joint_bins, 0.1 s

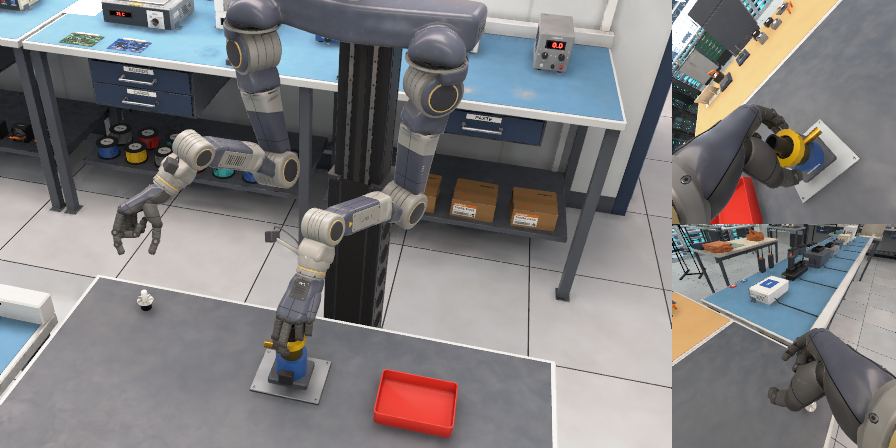R joints -61 12 69 115 -24 -71 62, 503 -266 244, 52 24 -82, 42 -91 0, 31, tips 15 15 124, 15 78 126, 6 44 74, -10 40 66, -22 39 60. L joints -49 10 32 96 -16 -69 17, 483 83 124, -1 0 -100, -100 0 1, 65, tips 15 -7 125, 24 -86 126, 7 -87 125, -10 -40 66, -21 -39 59. Torso joints 797. Base. Camera 1399 536 1167, -75 -30 -60, -40 92 4

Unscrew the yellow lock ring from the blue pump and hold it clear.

128 128 128 128 128 128 128 82 128 128 128 128 128 128 128 128 128 128 128 128 128 128 128 166 130 102 124 164 122 75 172 128 128 128 128 128 128 128 128 128 128 128 128 128 128 128 128 128 128 128
